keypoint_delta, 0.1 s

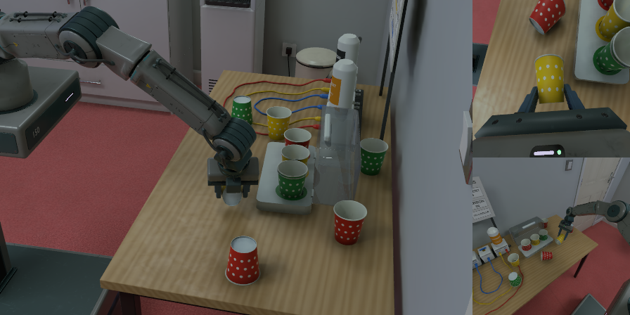R 4 782 1096, -1 90 44, 100 -1 5, 51. Base. Camera 856, 1 53 85, 100 -2 0

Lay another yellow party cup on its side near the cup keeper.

R480524504516483533507483521
